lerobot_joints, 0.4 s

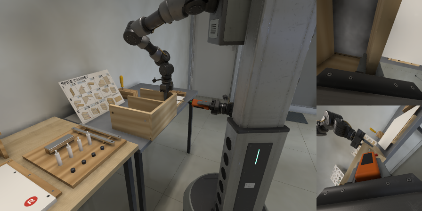R joints 8 2 -111 61 53 17 -105, 213 164 853, 48 88 1, 63 -34 -70, 42. L joints 60 55 -114 109 -47 -31 18, 326 369 844, 0 1 -100, 88 -48 0, 16. Torso joints 917. Base. Camera -754 423 1279, 92 0 -40, -1 -100 -3
{"right_j1.pos": 8.3, "right_j2.pos": 2.3, "right_j3.pos": -111.5, "right_j4.pos": 61.0, "right_j5.pos": 53.2, "right_j6.pos": 16.6, "right_j7.pos": -104.7, "right_grip.pos": 38, "left_j1.pos": 60.3, "left_j2.pos": 54.6, "left_j3.pos": -113.9, "left_j4.pos": 108.7, "left_j5.pos": -47.3, "left_j6.pos": -30.5, "left_j7.pos": 17.6, "left_grip.pos": 14, "t1.pos": 917.1, "forward.pos": 0.0, "left.pos": 0.0, "turn_left.pos": 0.0}

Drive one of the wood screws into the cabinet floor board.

{"right_j1.pos": 9.2, "right_j2.pos": 1.2, "right_j3.pos": -111.1, "right_j4.pos": 60.8, "right_j5.pos": 51.5, "right_j6.pos": 15.4, "right_j7.pos": -103.8, "right_grip.pos": 29, "left_j1.pos": 59.7, "left_j2.pos": 53.8, "left_j3.pos": -114.1, "left_j4.pos": 109.0, "left_j5.pos": -46.9, "left_j6.pos": -31.0, "left_j7.pos": 17.9, "left_grip.pos": 0, "t1.pos": 916.6, "forward.pos": -0.1, "left.pos": 0.0, "turn_left.pos": 0.0}
